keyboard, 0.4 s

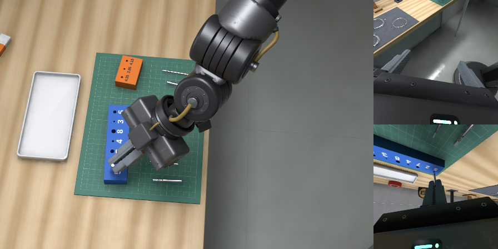R -69 952 440, -63 74 -23, 54 21 -81, 4. L 410 826 -110, -53 56 64, 83 20 51, 110. Camera 1015, 4 88 48, 100 -5 0

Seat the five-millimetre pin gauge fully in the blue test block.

R> a4 w6 k8 l6 x3
